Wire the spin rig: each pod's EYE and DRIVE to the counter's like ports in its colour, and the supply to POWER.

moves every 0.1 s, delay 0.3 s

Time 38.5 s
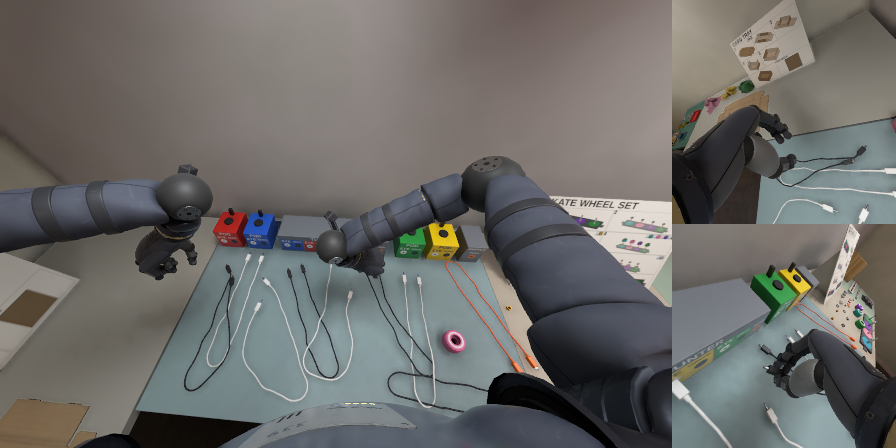C550 R517652335498600508598501519005t514535624i524555626m506555625r490543556l478542551e563565327 L412612317499600505596500529025t515473624i523434625m506433625r490460566l479461560e373548280 E493550

R477508492502518500500
R482510494501514501500
R488511496501509501500
R494509497501505500500
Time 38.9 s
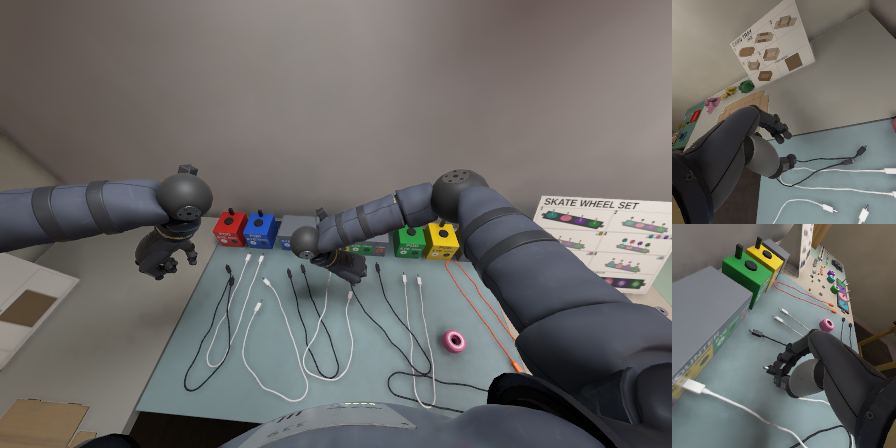C550 R507653331501599512599501486005t514535624i524555626m506555625r490543556l478542551e552571327 L412612317499600505596500529025t515473624i523434625m506433625r490460566l479461560e373548280 E493550

R498504499
hold
R500501500500500501500
hold
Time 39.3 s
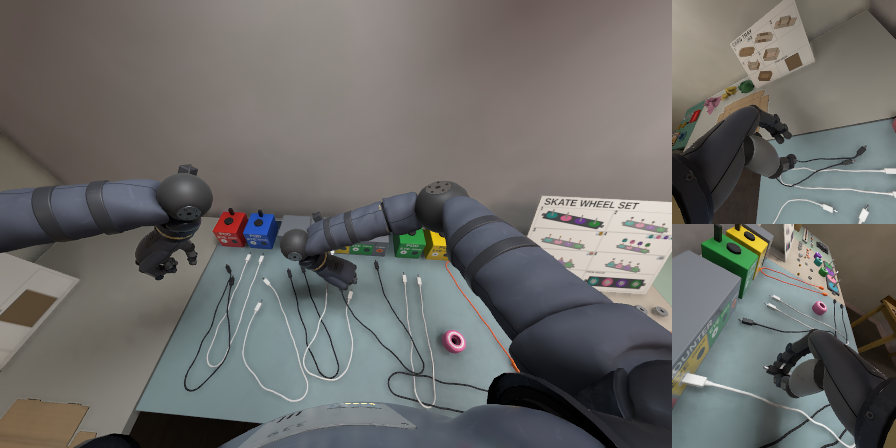C550 R502657330502599513597501474005t514535624i524555626m506555625r490543556l478542551e546577325 L412612317499600505596500529025t515473624i523434625m506433625r490460566l479461560e373548280 E493550

hold
hold
R501501510498500500500
R502504520497500500500
R502506527496500500500
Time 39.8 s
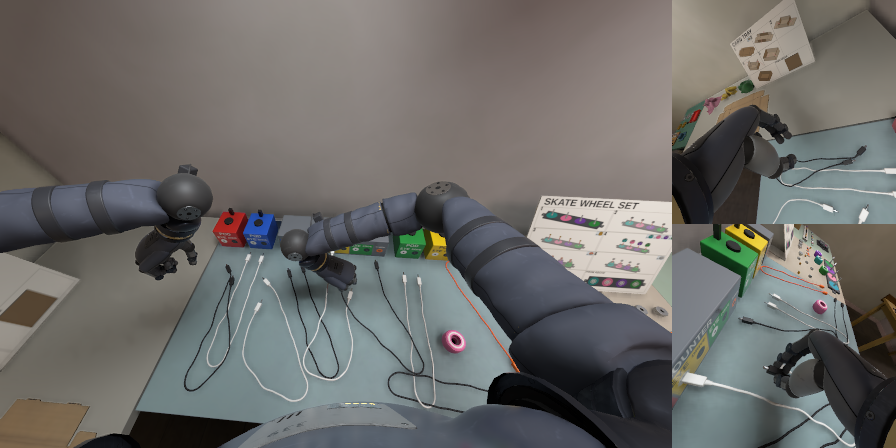C550 R502657330501599513596502474005t514535624i524555626m506555625r490543556l478542551e546577325 L412612317499600505596500529025t515473624i523434625m506433625r490460566l479461560e373548280 E493550

R502507530496500500500
R502506530496500500500
R502505529496500500500
R502504524
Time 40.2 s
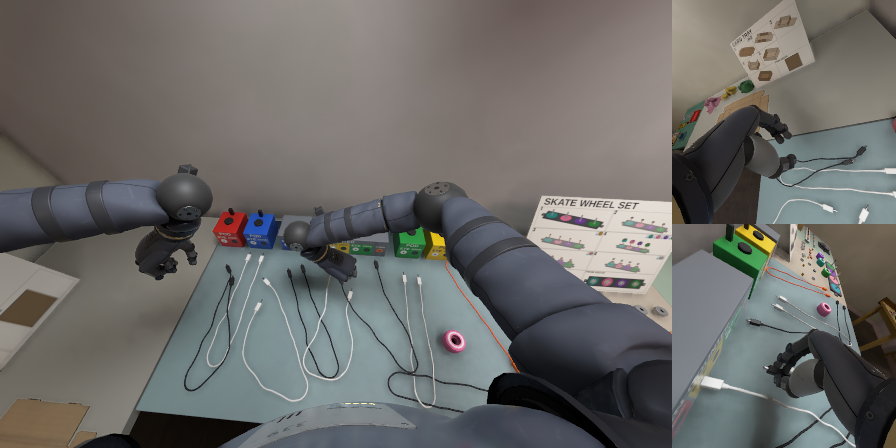C550 R502659337502600509596501474005t514535624i524555626m506555625r490543556l478542551e545577325 L412612317499600505596500529025t515473624i523434625m506433625r490460566l479461560e373548280 E493550

R502502518
R501500512
R501500508500500500500
R500500505
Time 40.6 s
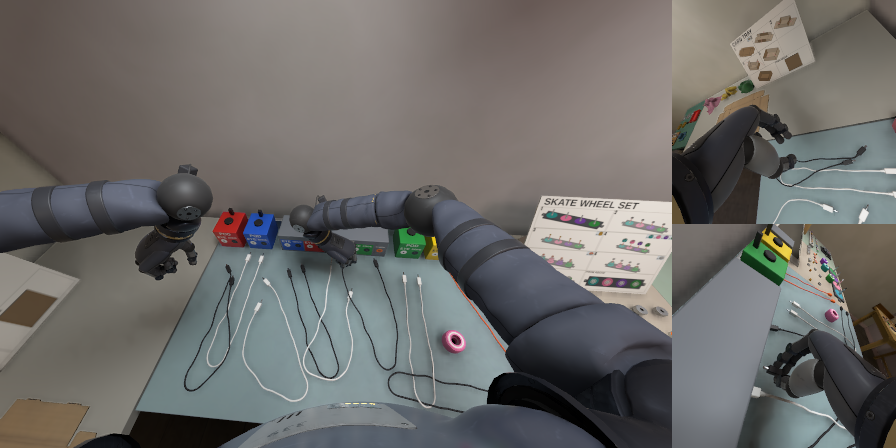C550 R504661349502600503596499473005t514535624i524555626m506555625r490543556l478542551e541578324 L412612317499600505596500529025t515473624i523434625m506433625r490460566l479461560e373548280 E493550

R500500503
R500499503
R500500504501501500500
R500500506500503500500
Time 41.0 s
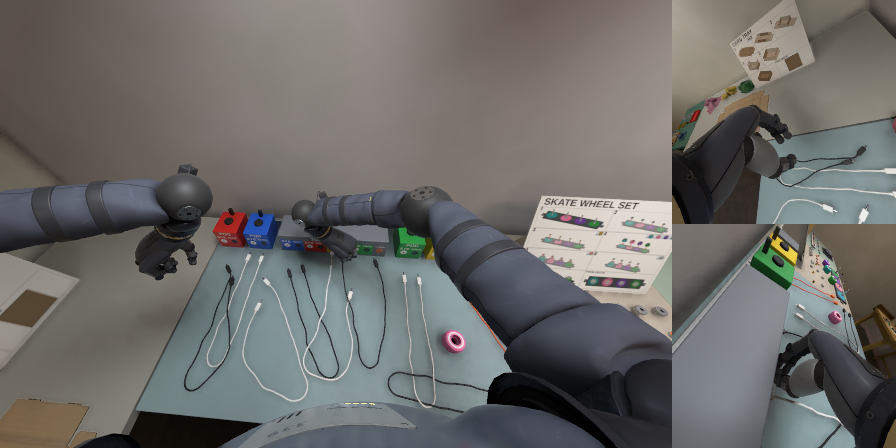C550 R504661353501600502596499473005t514535624i524555626m506555625r490543556l478542551e539578324 L412612317499600505596500529025t515473624i523434625m506433625r490460566l479461560e373548280 E493550

R501500508500504500500
R501500511501505500500 L500500501
R501500513501506500500
R501500515501506501500e494506497
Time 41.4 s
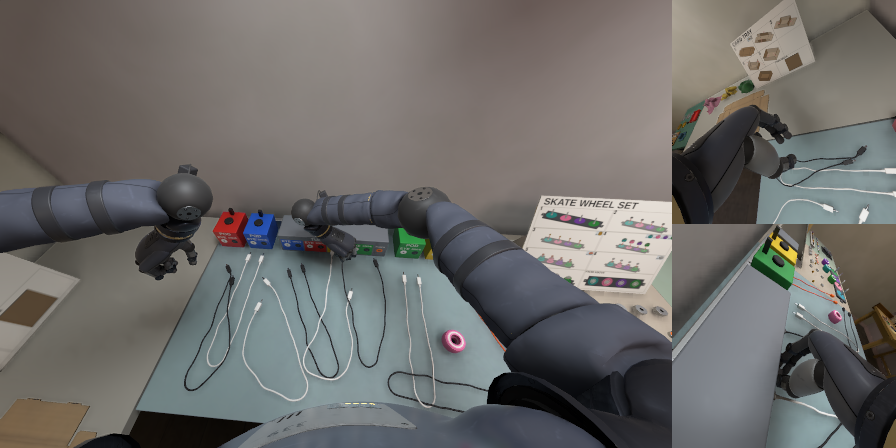C550 R504661354501600502596499472005t513535624i524555626m506555625r490543556l478542551e538579324 L412612317499600505596500529025t515473624i523434625m506433625r490460566l479461560e373548280 E493550

R500500514501506501500e494508496
R500500515502506500500e491506496
R500501516502506500500e489505496
R501501517502502500500e493503497
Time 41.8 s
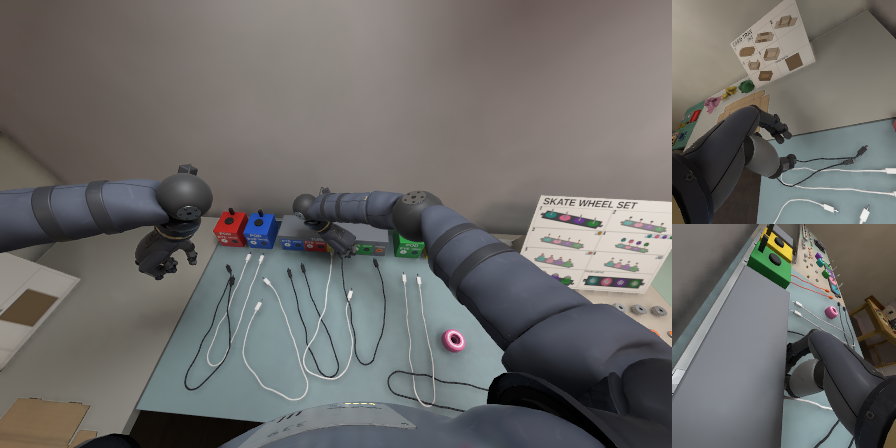C550 R504662357501600501593499464005t511536624i524556626m506557625r490543556l478542551e535581323 L412612317499600505596500529025t515473624i523434625m506433625r490460566l479461560e373548280 E493550

R502501518502498500500e496501499
R502500519502502500500
R501499519502506500500
R502499520
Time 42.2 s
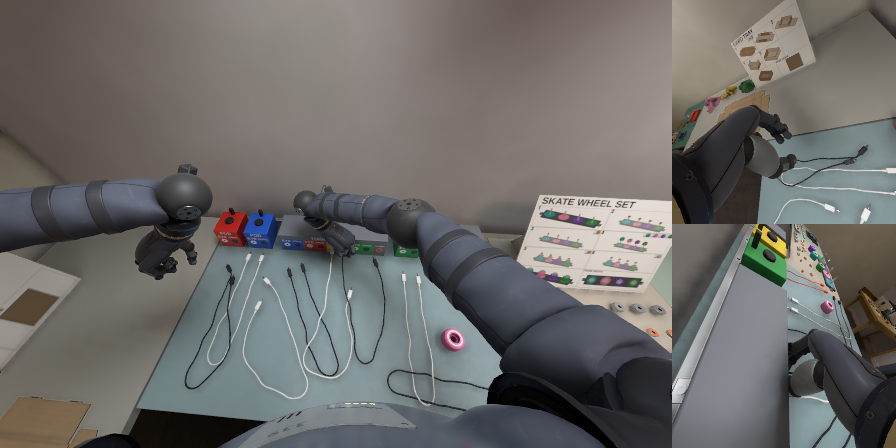C550 R503662359502600501591499458004t509539623i525557626m505560626r490543556l478542551e533584323 L412612318499600506596500529025t515473624i523434625m506433625r490460566l479461560e373548282 E493550

R502499520501501500500
hold
hold
hold
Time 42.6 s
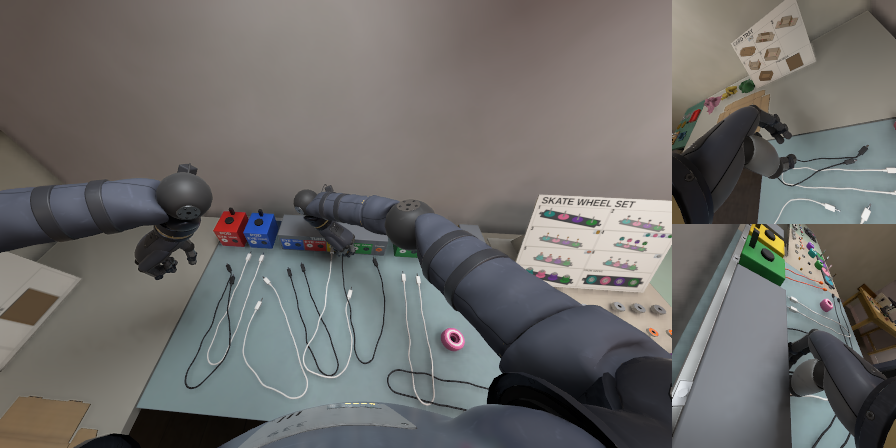C550 R503661360501600502590499456003t507541622i525558626m505562627r490543556l478542551e532584323 L412611318499600506596500529025t515473624i523434625m506433625r490460566l479461560e373548282 E493550

R501500520501501499500
hold
R500501520
R500500520
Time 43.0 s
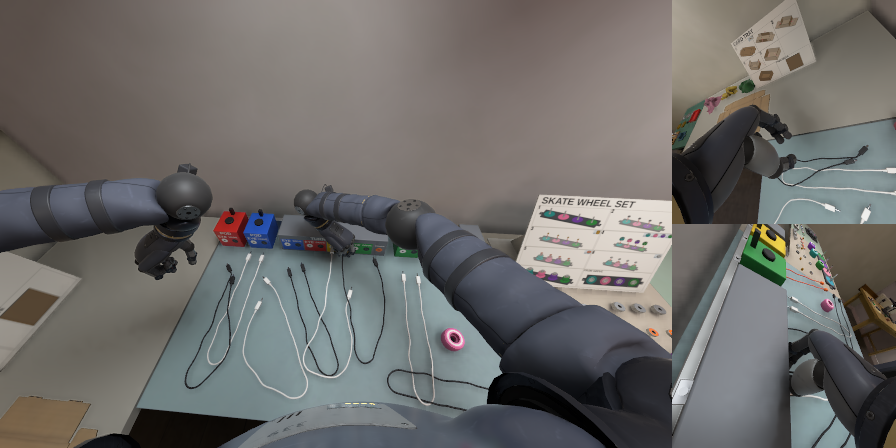C550 R503661360501600502590500456003t507541622i525558627m505562627r490543556l478542551e532584323 L412611318499600506596500529025t515473624i523434625m506433625r490460566l479461560e373548282 E493550

R501499519501500499500
R502500513501497499500
R502500506500492499500
R503500501500488499500e514500503
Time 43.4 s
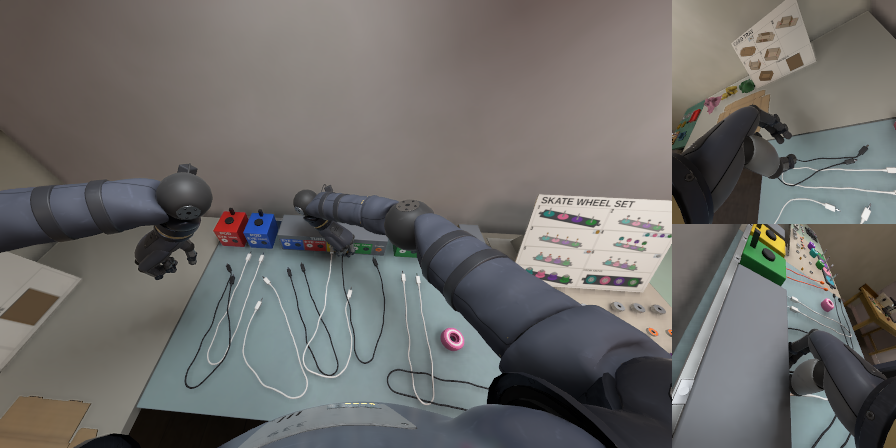C550 R502661360501600502590500456003t507542622i525558627m505563627r490543556l478542551e532584323 L412611318499600506596500529025t515473624i523434625m506433625r490460566l479461560e373548282 E493550

R503499497500487500500
R502499496500492500500
R501499496
Rt504514495i497490496m500491496
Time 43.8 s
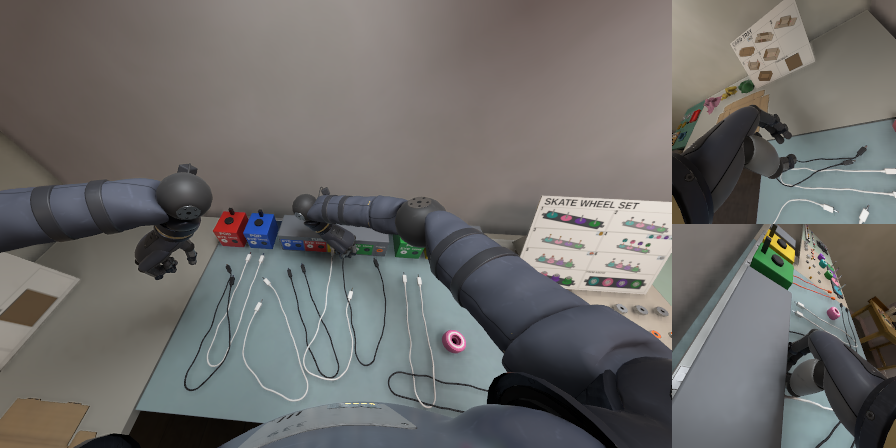C550 R504661356501600502595500469005t511538623i525557626m505559626r490543556l478542551e538583322 L412612317499600505596500529025t515473624i523434625m506433625r490460566l479461560e373548280 E493550

Rt504516495i497489496
R500499497t504517494m500491496
Ri497489496
R500500498
